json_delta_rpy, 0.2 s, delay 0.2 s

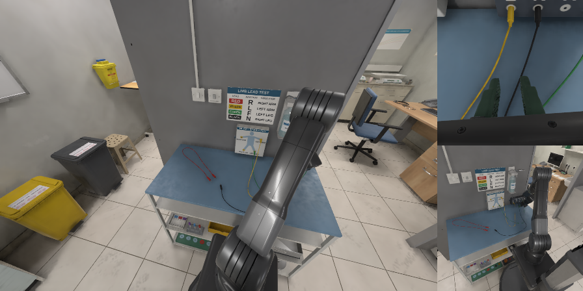R 642 -200 94, 57 10 -82, 18 -98 0, 27. Base. Camera -85 25 737, 76 24 -60, 31 -95 0

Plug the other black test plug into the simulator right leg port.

{"arm": {"position": {"x": -35.9, "y": 30.5, "z": 1.2}, "rotation": {"roll": 0.4, "pitch": -0.2, "yaw": 3.4}}}
